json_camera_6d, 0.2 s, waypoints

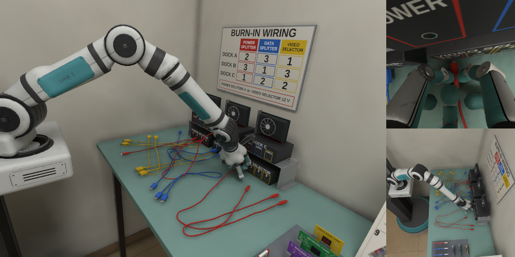R 189 163 942, 32 64 71, -42 76 -50, 19, tips 0 -5 141, 17 5 141, 16 22 108, 12 -17 93, -26 -8 108. Base. Camera 1305, 6 -93 -36
{"arm": {"position": [0.189, 0.163, 0.942], "rotation": [0.853, 0.136, -0.504, -0.416, 0.760, -0.499], "gripper": 0.019, "thumb": [0.000, -0.005, 0.141], "index": [0.017, 0.005, 0.141], "middle": [0.016, 0.022, 0.108], "ring": [0.012, -0.017, 0.093], "little": [-0.026, -0.008, 0.108]}, "base": [0.000, 0.000, 0.000]}

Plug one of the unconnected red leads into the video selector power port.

{"arm": {"position": [0.191, 0.163, 0.942], "rotation": [0.853, 0.134, -0.505, -0.415, 0.762, -0.498], "gripper": 0.018, "thumb": [0.000, 0.002, 0.135], "index": [0.001, -0.004, 0.134], "middle": [0.016, 0.022, 0.108], "ring": [0.012, -0.017, 0.094], "little": [-0.026, -0.008, 0.108]}, "base": [0.000, 0.000, 0.000]}
